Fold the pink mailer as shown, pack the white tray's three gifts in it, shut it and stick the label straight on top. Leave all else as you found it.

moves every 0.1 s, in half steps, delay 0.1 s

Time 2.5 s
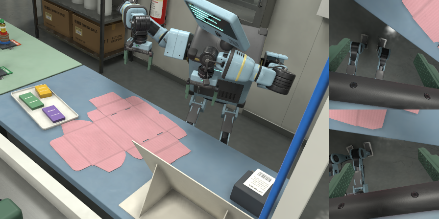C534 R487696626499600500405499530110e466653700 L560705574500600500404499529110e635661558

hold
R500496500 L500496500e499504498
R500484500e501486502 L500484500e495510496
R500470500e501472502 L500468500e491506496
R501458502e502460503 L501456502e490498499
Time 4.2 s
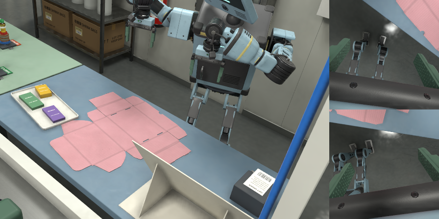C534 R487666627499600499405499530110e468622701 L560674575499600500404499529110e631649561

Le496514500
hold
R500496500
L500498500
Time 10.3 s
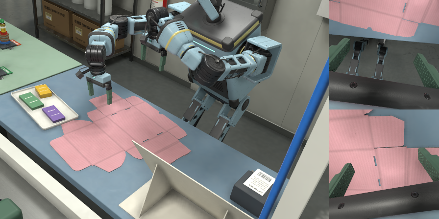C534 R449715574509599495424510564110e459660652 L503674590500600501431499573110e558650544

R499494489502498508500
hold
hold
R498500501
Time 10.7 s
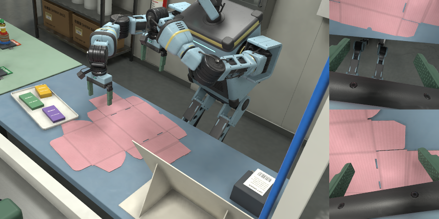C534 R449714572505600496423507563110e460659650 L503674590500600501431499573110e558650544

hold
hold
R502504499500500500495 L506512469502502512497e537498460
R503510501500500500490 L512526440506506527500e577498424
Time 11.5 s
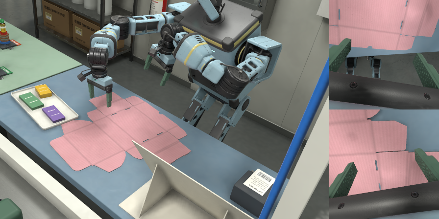C534 R449718572505600496423507563100e460660650 L507682571470595508440475576107e583655524

R500516500 L509526423506508535500e601568459
R500514500 L509522426506510535500
R500514500 L505516433506510535500
R498514501500502500500 L500510440507508537496
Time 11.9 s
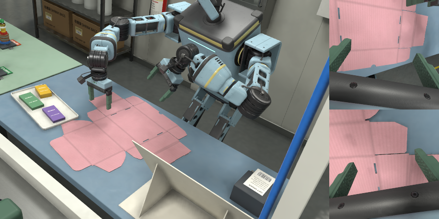C534 R449721572505600496423507563100e460662650 L509687555446583515455456578107e605668517

R500514500 L492500449507508537500
R500514500 L486494455504510532500
R500514500 L493504451501508513500
R498516501 L503522445496504493497
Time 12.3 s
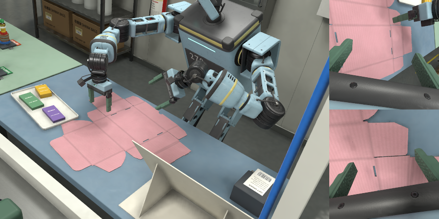C534 R449724572505600496424507564100e461664650 L507687544431569522471446579103e616674516

R500516500 L507538452492500477500
R500514500 L504548463490498466500
R500514500 L499554466493496463500
R500514500 L492556465493496463500
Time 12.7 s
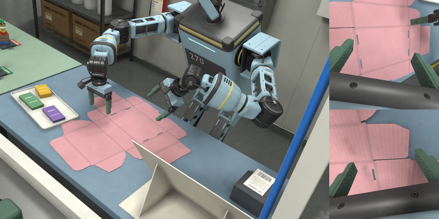C534 R449727573505600496424507564100e461666650 L508697534448583517460458581100e610673517

R500512500 L486558464492494461500
R500512500 L482558464492494461500
R500512500 L479560463492494461500e426486519
R500510500 L478560464493494463500
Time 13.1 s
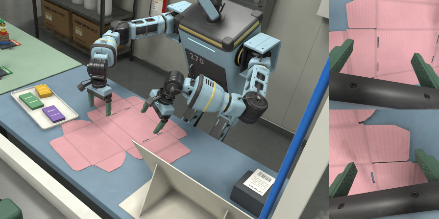C534 R449730572505600496424507564100e461667650 L504708528470595511448474582100e599672519

R500508500 L479560466492496465500
R500508500 L480562470495496471500
R500508500 L486566480496496481500
R500506500 L494566490497498490500
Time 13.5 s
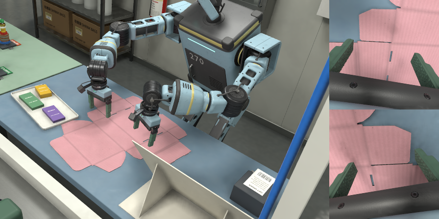C534 R449732572505600496424507564100e461668650 L500724521495600507441491580100e580672527

R502506499e500496500 L498556497
L499542498
R500502500 L500524500
hold
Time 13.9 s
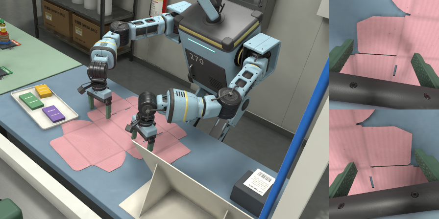C534 R449733572505600496424507564100e461668649 L499733520496600506441493580100e578676528

hold
hold
R496498500 L500500496
R490496499 L498500492
R494504497 L497506495
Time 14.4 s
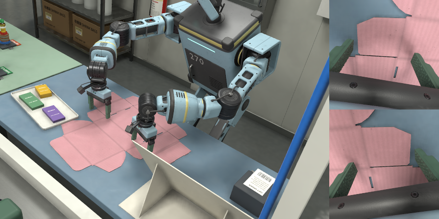C534 R448733572505600496424507564100e461668649 L499733519496600506441493580100e578676528

R501514497 L497514499
R503516498 L499518503
R502510496 L498512504
R507508492 L492506507
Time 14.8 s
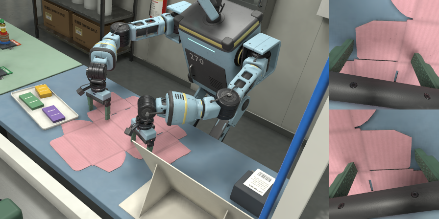C534 R448734572505600496424506564100e462669648 L499736519496600506441493580100e578677529

R510508490499498498500 L490506510
R510508490
L494504506
L494504506
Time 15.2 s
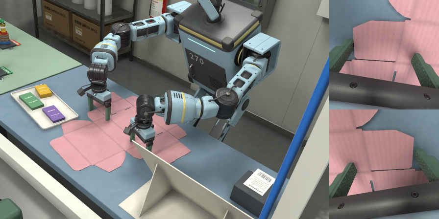C534 R449735571504600497424505564102e463669647 L498736520497600504440495580101e576677530

hold
hold
R507500492 L496500505
R507496492494498497500 L494496506502502503500e505492497
R506492494487500505500 L494494506494500513500
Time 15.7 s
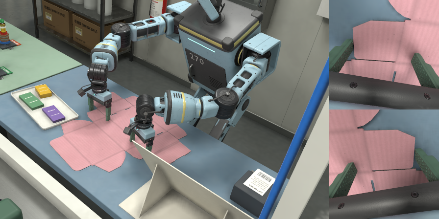C534 R449735571504600497424505564101e463669647 L498736520497600504440494580101e576677530

R506490494477500513500 L494490506486500524500
R507490496473500518500 L497490506484500528500
R507488496471500519500 L495490507484500528500
R508490493473500518500 L495492507484500525500
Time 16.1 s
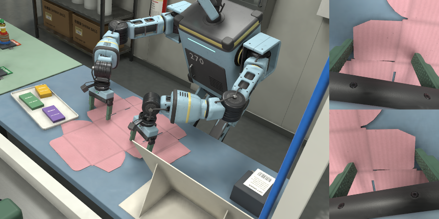C534 R449733571492598482424506564101e457667658 L498734520481598493440494580101e587678524

R508492493478504515500e487490530 L493492508486498524500
R505492488486514508500 L489492504491488517500
R503490485493522499500 L486492503499478507500
R504480486493514483500 L487482505516484505500
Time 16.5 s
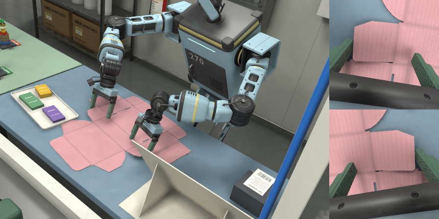C534 R449731570481594472428506569102e456666660 L497732520470594482435494576101e590679523

R506468490489502469500 L489470509532496507500
R510464490486496464500 L489464513538504511500
R512464489486496464494 L490464515539506512494e509494495
R513468486488494463500 L488468516537508513500
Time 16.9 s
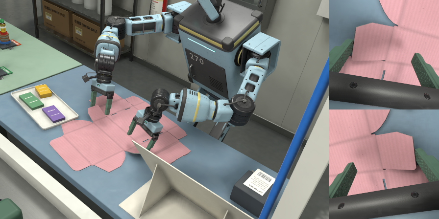C534 R449726569496594467433522571102e455666663 L495727520467595497432479571101e591678523

R513472486489492465485 L486472512535508510486
R513484486498492471500 L486484512530508499500
R513496486508492482483 L485494518520508491483
R516502484511492487500 L486500520512508489500
